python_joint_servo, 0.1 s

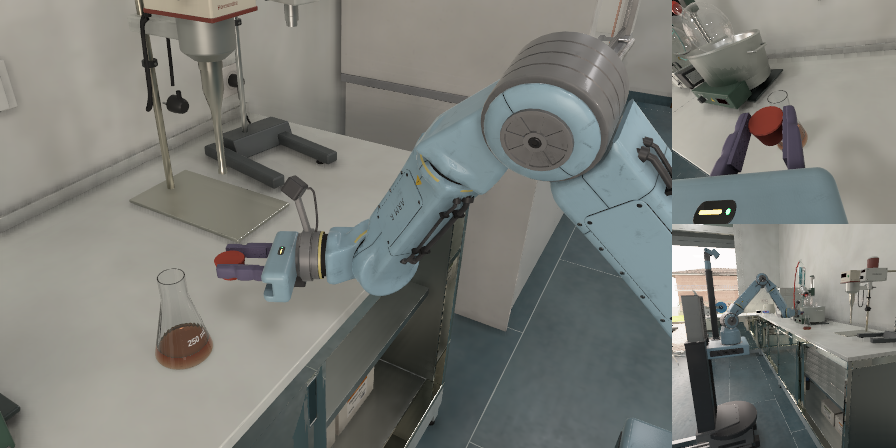R joints -17 39 -23 115 129 81 3, 695 77 1072, 91 41 -4, 41 -91 -1, 36. Torso joints 533. Camera 262 557 1510, 43 -74 -53, -87 -50 0
arm.servo_j([-0.299, 0.679, -0.407, 2.011, 2.257, 1.414, 0.055])
arm.gripper.move(0.036)
torso.move(0.533)

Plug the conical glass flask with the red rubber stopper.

arm.servo_j([-0.296, 0.710, -0.403, 2.001, 2.256, 1.483, -0.002])
arm.gripper.move(0.026)
